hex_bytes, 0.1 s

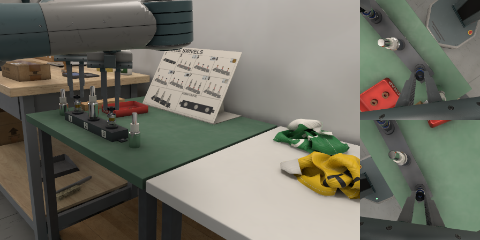R -205 223 900, 0 100 0, 98 0 19, 23. L -362 222 1054, 0 100 0, -96 0 -26, 23. Base. Camera 323, 1 28 96, 100 -4 0

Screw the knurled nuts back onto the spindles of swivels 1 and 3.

7FF802810800800800FFA8007FE814800800800FF7800800800
